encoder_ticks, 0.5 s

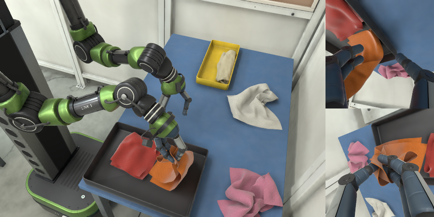R joints -18 15 100 -32 -59 -153, 671 -118 207, 39 -15 -91, -91 12 -41, 0, tips 0 -8 145, 12 5 146, -12 5 148. L joints -16 11 103 -23 -81 -109, 602 77 154, 23 -33 -91, 66 74 -11, 60, tips 0 39 146, 12 -38 147, -12 -38 147. Torso joints 680. Base. Camera 790 -508 892, -25 61 -75, 93 38 0
1839,2221,3187,1679,1377,302,0,0,-8,145,12,5,146,-12,5,148,1864,2176,3217,1790,1128,808,60,0,39,146,12,-38,147,-12,-38,147,680,0,0,2048

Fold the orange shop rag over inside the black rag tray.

1823,2268,3207,1675,1273,249,0,0,16,132,12,-12,137,-12,-16,137,1875,2114,3285,1802,1270,724,60,0,39,146,12,-38,147,-12,-38,147,680,0,0,2048
